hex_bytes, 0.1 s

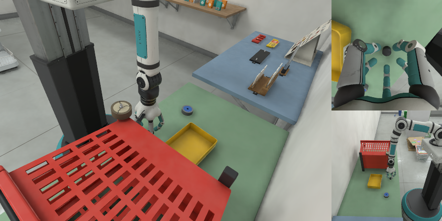R -24 609 547, 0 100 -1, -30 1 95, 54, tips 0 -35 146, 34 -11 146, 20 28 146, -20 28 146, -33 -11 146. Base. Camera 658, 6 67 74, 100 -9 0

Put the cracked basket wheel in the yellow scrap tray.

80D7E86DE8008008008898007D17FA82F7F27FA81A8247F97E68247F97D17F07FA800800800
